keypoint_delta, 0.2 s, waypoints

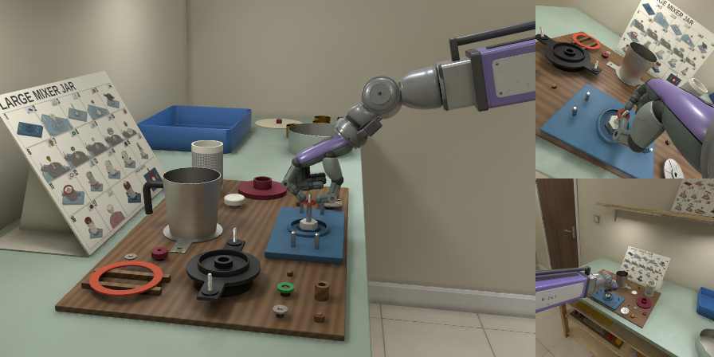R 84 335 922, -5 98 -19, -99 -2 16, 2, tips 17 31 104, 18 63 104, 6 34 80, -8 30 73, -18 31 65. Base. Camera 406, 1 30 95, 100 -2 0

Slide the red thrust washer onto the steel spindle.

R501522500495499501504500499t500501499i500498499m500500500r500500499l501500500 B500500500
